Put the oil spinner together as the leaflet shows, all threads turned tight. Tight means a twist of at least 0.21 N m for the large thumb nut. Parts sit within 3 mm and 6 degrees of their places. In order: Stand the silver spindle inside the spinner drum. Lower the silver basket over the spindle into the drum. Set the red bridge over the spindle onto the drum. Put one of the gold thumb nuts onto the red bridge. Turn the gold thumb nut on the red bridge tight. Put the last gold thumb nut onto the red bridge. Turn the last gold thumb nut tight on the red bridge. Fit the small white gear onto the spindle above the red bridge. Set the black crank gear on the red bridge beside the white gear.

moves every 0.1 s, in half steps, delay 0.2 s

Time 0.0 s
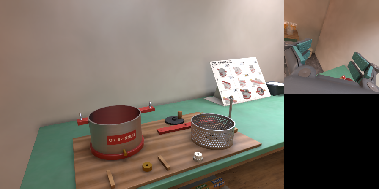C515 R481468317404506528527490596112e644415322

hold
R499500502
R502500512500502500500
R503502529501508498500e505504504
R508504549499512497500e508506507
R512506567500516496500e511510509
R518510585499520493500e515512510
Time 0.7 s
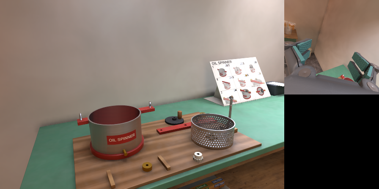C515 R482468323406508533532490594112e645416324

R524516600497524490500e517516511
R533520615498526488500e520518515
R542528625494530487500e522520515
R553536636493532484500e524522516
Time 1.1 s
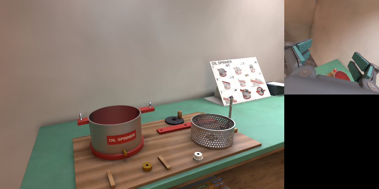C515 R486471341412513546544489589112e649420327

R564546640493534480500e524524516
R576556643490534477500e527526518
R589566642486534475500e528526516
R600574637483532474500e530528516
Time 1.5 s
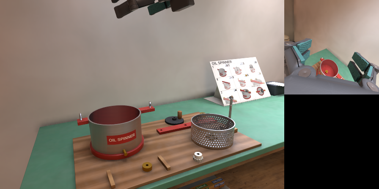C515 R499480372428526564563486577112e655426331

R608582628479530472500e532532517
R614588617477528471500e532532517
R619594606474524472500e530532516
R622596593470522473500e531534515
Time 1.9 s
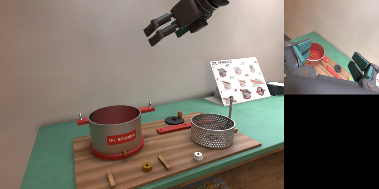C515 R522497402451548572575482563112e662434335

R622598577469518476500e532536513
R618596565468514478500e530534512
R613592552467512480500e528532511
R607588539467510485500e526532510
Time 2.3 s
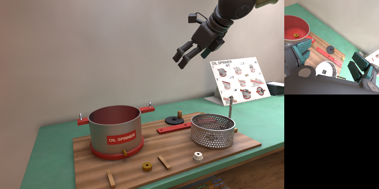C515 R548518421472571564580481557112e670442338

R598580529470508490500e527530507
R591574521471504492500e525530508
R580566515473502493500e521526506
R569558511476502497500e517524505
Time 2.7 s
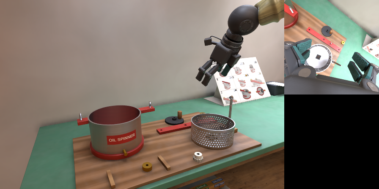C515 R572538429483587546582487556112e677449340

R560550507479502498500e516522504
R550540503483502500500e514518503
R540532501485500500500e512514503
R532524502489500500500e508512501
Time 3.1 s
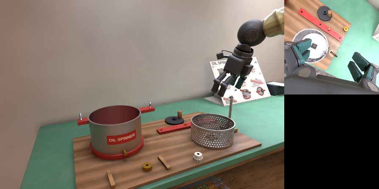C515 R587550432485594530582495557112e681454341

R522518500494500500500e506508500
R510510497496500500500e502504501
hold
hold
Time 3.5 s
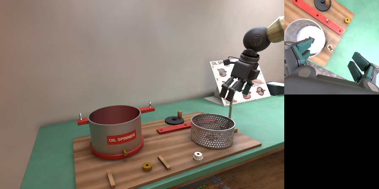C515 R593555432484596523582500557112e683456341

hold
R500498500
hold
hold
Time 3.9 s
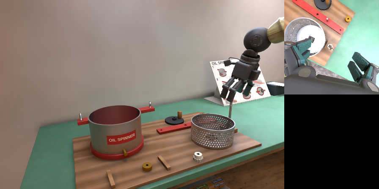C515 R593555432484596522582500557112e682456341

R501512496500500500460
R503524493501500498460
R504534491501500498460
R503536493500500500460
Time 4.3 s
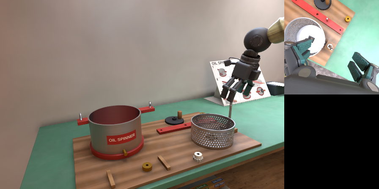C515 R594557431484596522582500557101e682456341

R502536494500500500460
R501530498500500500469
R498520499
R498510499
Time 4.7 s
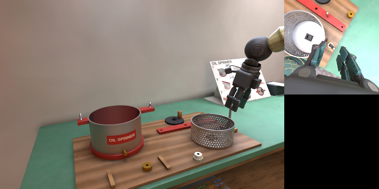C515 R594565430485596523582500557028e682459343

R498504499
hold
hold
R500498500500500500474
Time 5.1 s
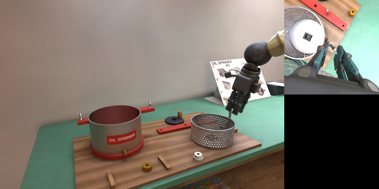C515 R594568430485596523582500557026e682460343

hold
hold
hold
hold
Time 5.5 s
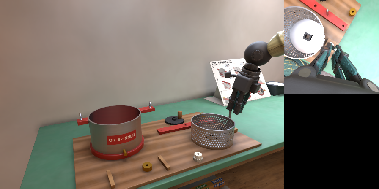C515 R594567430485596522582500557009e682460343

hold
hold
R498498499
R496498499
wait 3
R500484500
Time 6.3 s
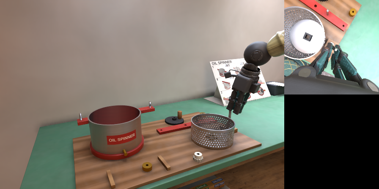C515 R594567430485596522582500557009e682460343

R500468500
R499446497
R497428497
R490414498502502501500
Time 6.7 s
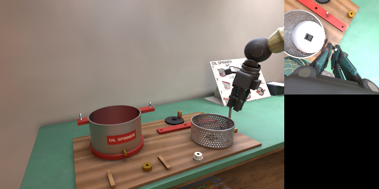C515 R594561430485596522582500557009e683457341

R486410498500506500500
R479412498500506500500
R472420495500508500500
R465426495501510498500
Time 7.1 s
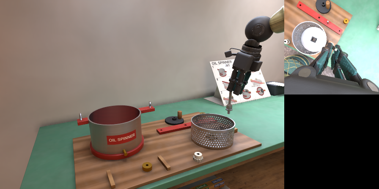C515 R591542430485596523584500554009e683450337

R458426496500514500500
R454430496500514500500
R457438495500514500500
R467452495500512500500
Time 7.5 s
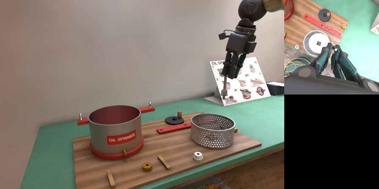C515 R583526429487596524589500546009e675442335

R477470497500508500500
R488486497
hold
R500498500
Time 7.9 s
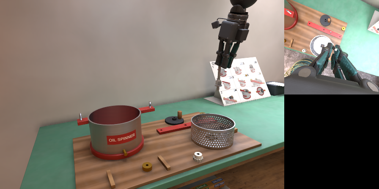C515 R577519428489596525591500540009e670437335

hold
B500500501
B500500509
B500500524
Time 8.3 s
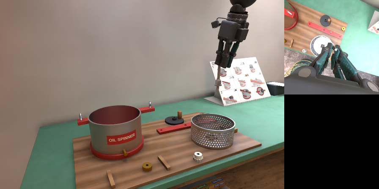C515 R577519428489596525591500541009e670438335

R494500500 B500500540
B500500553
R494498500 B500500562
R496496499 B500500566
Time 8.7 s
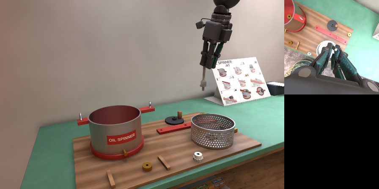C515 R553519427486596523586500551009e656438345

B500500566
B500500561
B500500552
B500500539
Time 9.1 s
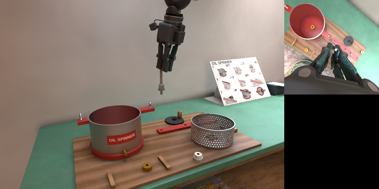C515 R510519419482596520575500567009e627437359

R504498500 B500500523
hold
R506498500
hold
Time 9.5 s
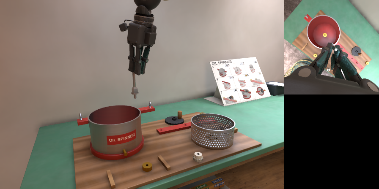C515 R494519413481596519569499572009e616437362

hold
hold
R493510495500502500500
R486524492500504500500
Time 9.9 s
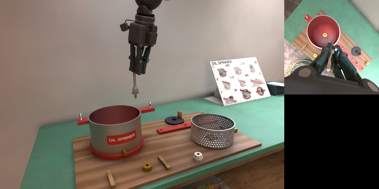C515 R495519414480596519569500572009e616438363

R474546485500508500500
R463562479500512500500
R456574476502514501500
R454578475502514501500
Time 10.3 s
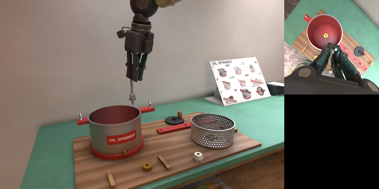C515 R490528411482596520573500568009e610438363

R456574476500514500500
R463564481500512500500
R474546485500510500500
R483528489501506503500
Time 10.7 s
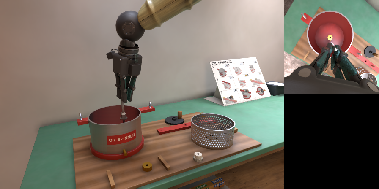C515 R480545406484596522580499560009e595441364

R492514493
R497508497500500500500
R498504499
hold
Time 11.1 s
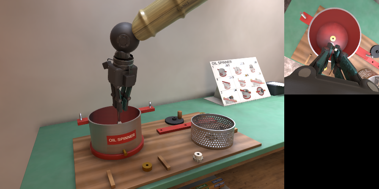C515 R478549405484596523582500558009e592442364

hold
hold
R502498501
hold
hold
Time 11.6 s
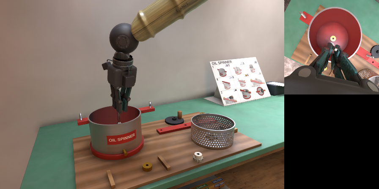C515 R478550405484596523582500558009e592442364

hold
hold
R494506510
R487512523
R483518532
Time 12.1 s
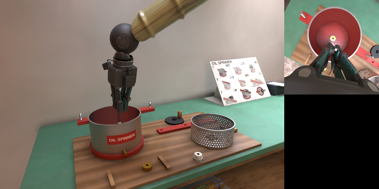C515 R478550406484596523582500558009e591443365

R480520533
R486522524
R492518514
R497514507
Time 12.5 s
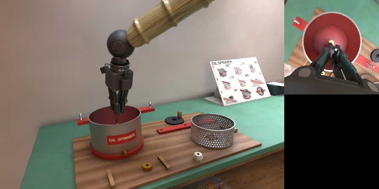C515 R474555412485596522582500558009e587448367

R497506503
R498502499
hold
hold
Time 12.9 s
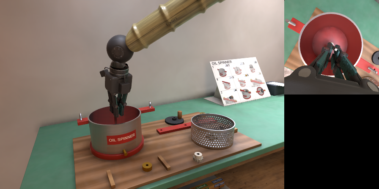C515 R473557414484596523582500558009e586450368

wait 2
R500500500
R500504500
R500508500
R501510498
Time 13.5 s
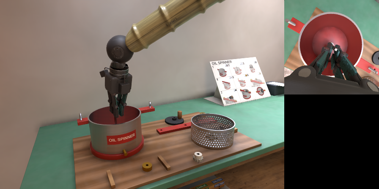C515 R473558414484596523582500558009e586450368

R501510498
R501510498
R500510500
R500510500
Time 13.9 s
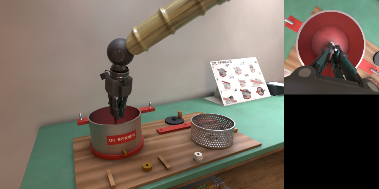C515 R473560414484596523582500558009e585451369

R500508500
R501508498
R501508498
R500498500
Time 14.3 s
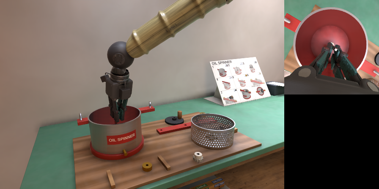C515 R473562414484596523582500558009e585452369

R498498499
hold
hold
hold
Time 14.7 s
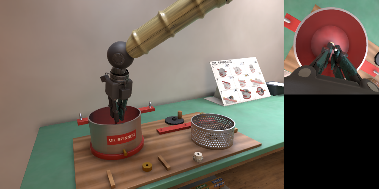C515 R473562414484596523582500558009e584452369

hold
R500500500500500500519
hold
hold
hold
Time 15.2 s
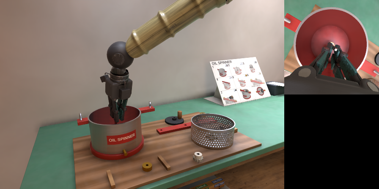C515 R473562414484596522582500558014e584452369

R501498498
R499488497
R498478499
R500482500
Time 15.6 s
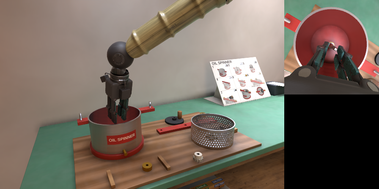C515 R473562413484596523582500558028e585451369

hold
hold
hold
hold
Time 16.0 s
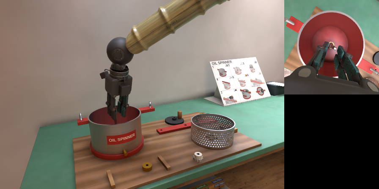C515 R473559413484596523582500558028e585450369

R500484500
R502468501
R504456500
R509454499
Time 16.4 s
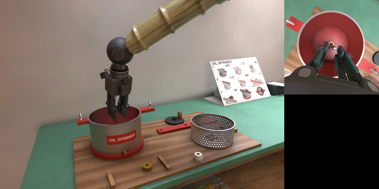C515 R473557414484596523582500558028e586449368

R516460502
R526472504500500500503
R547482506502502501500
R568490508502502501503
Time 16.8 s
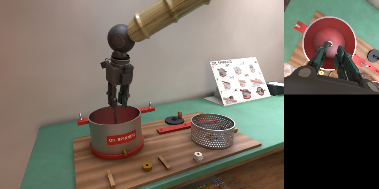C515 R477547414484596523582500558030e592446367

R586498511501502503500
R598506514501502503503
R602514513500504500500
R601518513500504500500
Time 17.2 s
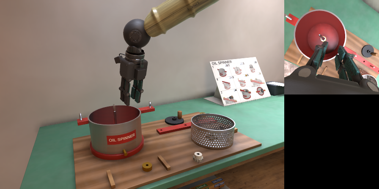C515 R495547417483595525583500556036e609443367

R598518514503502499500e581500492
R600518514503502499505e582502490
R598516514502502501500e584506489
R601518513502504501500e587512488
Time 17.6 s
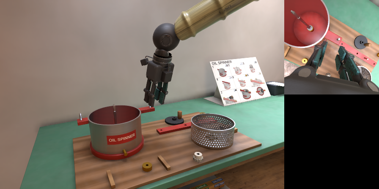C515 R515550419483595526584500555039e628444365

R601518513
R598518514502502501500
R598518514502504501500
R599518512501504498503
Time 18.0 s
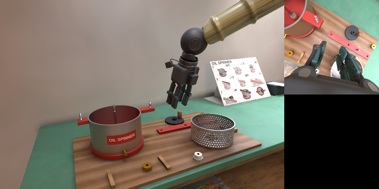C515 R540555423482594528585500553041e649448362

R601516513503502499500
R599518512502502501500
R600518514502504501500
R596518513
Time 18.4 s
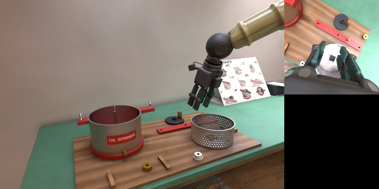C515 R560559425482594530586500552044e669455357

R584514510501502498500
R566510507503502499500
R543512506
R524512503
